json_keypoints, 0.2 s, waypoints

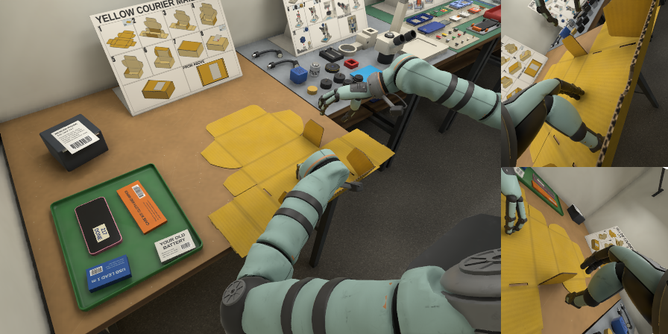R 577 -135 106, 28 14 -95, 66 69 30, 48, tips 13 9 105, 18 70 106, 4 70 105. L 470 41 13, 2 -1 -100, -88 47 -2, 81, tips 13 7 103, 18 -89 104, 3 -90 105. Base. Camera 117 458 647, 57 -40 -72, -57 -82 0
{"right": {"points": [542.6, -152.2, 220.0, 553.9, -158.4, 95.9, 599.2, -111.5, 116.6], "thumb": [12.7, 9.0, 104.6], "index": [17.9, 69.9, 105.7], "middle": [3.5, 70.2, 105.4]}, "left": {"points": [468.3, 41.7, 133.3, 426.0, 64.2, 12.3, 514.8, 16.9, 14.3], "thumb": [13.4, 6.6, 102.9], "index": [18.1, -89.4, 104.1], "middle": [3.3, -90.0, 105.0]}, "base": [0.0, 0.0, 0.000]}

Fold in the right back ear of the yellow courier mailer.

{"right": {"points": [487.4, -192.7, 212.3, 502.9, -196.7, 87.3, 561.2, -156.0, 117.0], "thumb": [12.7, 2.0, 104.6], "index": [17.9, 76.9, 105.7], "middle": [3.5, 76.2, 105.4]}, "left": {"points": [470.2, 41.8, 128.0, 425.7, 65.2, 8.0, 514.6, 17.9, 8.0], "thumb": [12.1, 5.4, 103.0], "index": [18.1, -89.6, 104.0], "middle": [3.4, -87.3, 106.3]}, "base": [0.0, -0.1, 0.000]}
